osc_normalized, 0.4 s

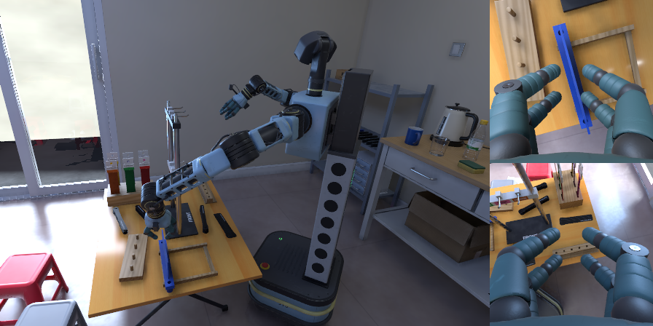R 496 -66 924, 60 39 -70, 54 -84 0, 23, tips 18 -20 131, 19 20 131, -19 19 131, -19 -19 131. L 410 541 628, 19 -36 -91, -87 -49 1, 23, tips 19 20 131, 19 -20 131, -19 -20 131, -19 20 131. Base. Camera -190 1219 1303, 36 -84 -40, -90 -42 6

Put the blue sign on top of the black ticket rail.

[0.000, 0.000, 0.000, 0.000, 0.000, 0.000, 0.58, 0.000, 0.000, 0.000, 0.000, 0.000, 0.000, 0.000, 0.000, 0.000, 0.000, 0.000, 0.000, -0.113, 0.066, -0.101, -0.008, -0.019, 0.295, 0.58, 0.000, 0.000, 0.000, 0.000, 0.000, 0.000, 0.000, 0.000, 0.000, 0.000, 0.000, 0.000, 0.000, 0.000, 0.000]
